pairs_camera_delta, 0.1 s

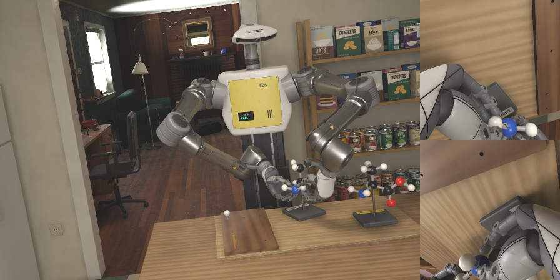R 293 178 1707, 53 1 -85, 26 95 18, 13, tips 16 36 134, 26 65 135, 7 65 135, -11 43 72. L 328 166 1628, -36 8 93, -23 -97 -1, 13, tips 16 -34 134, 26 -63 135, 6 -63 135, -11 -47 60. Base. Camera 648, -12 -97 -19

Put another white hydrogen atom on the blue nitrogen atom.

R: position x=+1 y=-1 z=-2 grip=-1 thumb thumb_x=+0 thumb_y=+0 thumb_z=+0 middle middle_x=+0 middle_y=-1 middle_z=+0 ring ring_x=+0 ring_y=+0 ring_z=+0 | L: position x=-2 y=+1 z=+3 grip=-13 thumb thumb_x=-1 thumb_y=-11 thumb_z=-3 index index_x=-1 index_y=+5 index_z=-2 middle middle_x=-1 middle_y=+6 middle_z=-2 ring ring_x=+0 ring_y=+1 ring_z=+0 | base forward=+0 left=+0 turn_left=+0.0
